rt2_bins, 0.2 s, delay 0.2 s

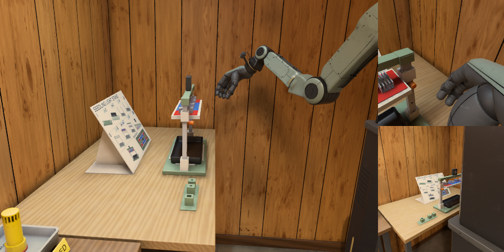R 582 493 264, -28 42 -86, 83 55 0, 60, tips 19 17 148, 27 96 150, 5 96 150, -16 96 146. Base. Camera -821 467 489, 95 13 -27, 14 -99 1

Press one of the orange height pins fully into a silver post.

1 128 128 128 128 128 128 121 128 128 128 128 128 128 128 128 128 128 128 128 128 128 128
